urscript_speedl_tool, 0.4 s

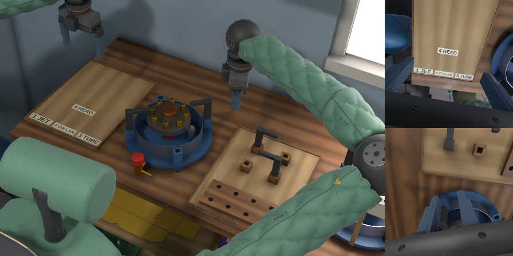R 159 1015 1186, 0 100 0, -10 0 -99, 28. L -269 966 1347, 0 100 0, 86 0 -52, 110. Camera 1188, 3 69 73, 100 -4 0

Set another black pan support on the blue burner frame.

speedl(in_tool([0.172, 0.042, 0.042, 0.00, -0.01, 0.65]), a=5) # right
rq_move(189) # right
speedl(in_tool([0.000, 0.001, 0.000, 0.00, 0.00, 0.00]), a=5) # left
rq_move(0) # left
